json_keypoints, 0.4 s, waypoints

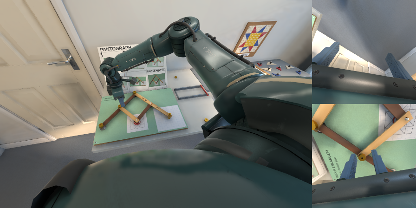R 530 -119 89, 0 0 -100, -97 26 0, 36. L 415 380 329, 0 0 -100, 0 100 0, 110. Base. Head -35 49. Camera 94 -44 529, 54 -38 -75, -57 -82 0
{"right": {"points": [530.0, -118.1, 208.8, 556.8, -125.8, 88.8, 503.2, -111.5, 88.8]}, "left": {"points": [414.6, 379.4, 449.1, 414.9, 444.6, 329.2, 415.1, 314.6, 329.1]}, "base": [0.0, 0.0, 0.000], "head": [-0.604, 0.851]}

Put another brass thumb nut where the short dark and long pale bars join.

{"right": {"points": [455.6, -201.0, 212.4, 481.4, -190.7, 92.4, 429.7, -211.1, 92.4]}, "left": {"points": [414.6, 378.6, 449.5, 414.9, 443.9, 329.6, 415.1, 313.9, 329.3]}, "base": [-0.2, -0.1, 0.000]}
